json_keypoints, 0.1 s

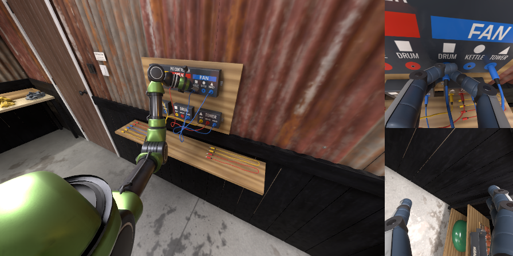R 383 -244 737, 85 -24 -47, 23 -63 74, 126, tips 0 -75 146, 12 74 147, -12 74 147. L 757 360 1284, 87 -14 -47, -14 -99 4, 0, tips 0 7 143, 12 5 141, -12 -12 148. Base. Head 27 34. Camera 113 42 1515, 73 38 -57, 46 -89 0
{"right": {"points": [281.2, -214.8, 793.7, 366.4, -198.0, 683.3, 399.7, -290.2, 791.6], "thumb": [0.0, -74.9, 145.6], "index": [11.5, 73.7, 146.7], "middle": [-11.5, 73.7, 146.7]}, "left": {"points": [652.0, 376.3, 1340.6, 755.3, 349.6, 1284.8, 758.0, 369.4, 1284.0], "thumb": [0.0, 6.6, 142.8], "index": [11.5, 5.0, 140.7], "middle": [-11.5, -12.0, 147.7]}, "base": [0.0, 0.0, 0.000], "head": [0.478, 0.600]}

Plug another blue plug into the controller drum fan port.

{"right": {"points": [281.1, -214.8, 793.8, 366.4, -197.9, 683.4, 399.6, -290.2, 791.6], "thumb": [0.0, -74.8, 145.6], "index": [11.5, 73.6, 146.8], "middle": [-11.5, 73.6, 146.8]}, "left": {"points": [648.8, 377.2, 1341.4, 752.2, 350.5, 1285.7, 754.9, 370.3, 1284.9], "thumb": [0.0, 7.6, 142.8], "index": [11.5, 4.0, 140.7], "middle": [-11.5, -13.0, 147.7]}, "base": [-0.2, 0.0, 0.000]}
